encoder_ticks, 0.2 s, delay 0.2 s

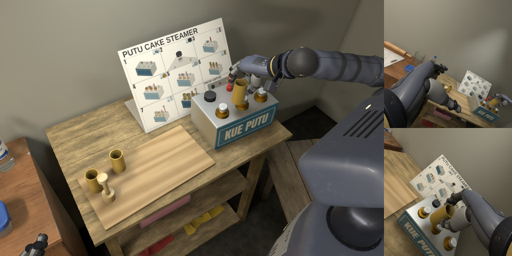R joints 93 95 -73 140 63 -71 50, 432 -359 241, 26 -10 -96, 96 -4 26, 36, tips 15 22 124, 24 72 125, 6 73 125, -10 43 56, -22 42 51. L joints 28 42 48 133 100 -97 74, 349 292 401, 22 -92 -32, -97 -18 -16, 96, tips 15 12 123, 21 -106 124, 4 -106 125, -13 -107 122, -28 -104 102. Torso joints 622. Camera 133 315 859, 38 -54 -75, -80 -59 2
3103,3131,1222,3638,2768,1238,2613,36,15,22,124,24,72,125,6,73,125,-10,43,56,-22,42,51,2371,2531,2599,3564,3189,948,2885,96,15,12,123,21,-106,124,4,-106,125,-13,-107,122,-28,-104,102,622

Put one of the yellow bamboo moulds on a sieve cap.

3153,3242,1172,3568,2803,1239,2528,21,16,32,123,23,66,125,6,69,124,-10,43,56,-22,42,51,2366,2528,2601,3565,3188,948,2882,96,15,12,123,21,-106,124,4,-106,125,-13,-107,122,-28,-104,102,623
